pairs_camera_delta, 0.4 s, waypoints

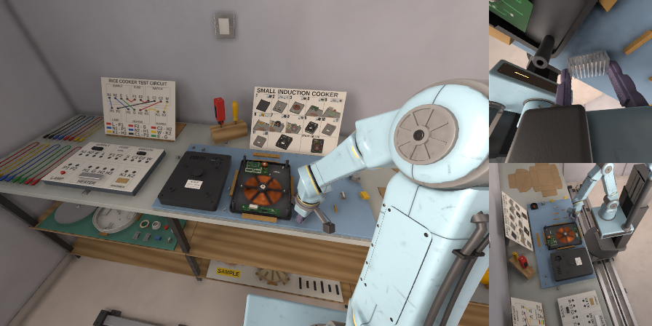R 188 186 630, 0 75 66, 76 -43 48, 49. Base. Camera 597, 0 -74 -67

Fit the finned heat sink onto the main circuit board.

position x=-13 y=-43 z=-11 rotation rx=+0.0 ry=+2.6 rz=+2.3 grip=-10
